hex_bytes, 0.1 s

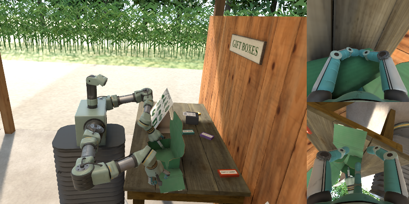R 71 801 972, 30 84 44, -94 20 26, 50, tips 0 -33 147, 28 17 147, -28 16 147. L 109 867 1371, 57 82 6, 57 -45 69, 5, tips 0 10 142, 7 0 141, -11 -7 144. Base. Camera 904, 2 36 93, 100 -5 0

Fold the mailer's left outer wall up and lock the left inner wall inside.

800800800800800800A6D800800800800800800800800800800800800800800800FFF8008008007FE7E78027FE8107F3800800800
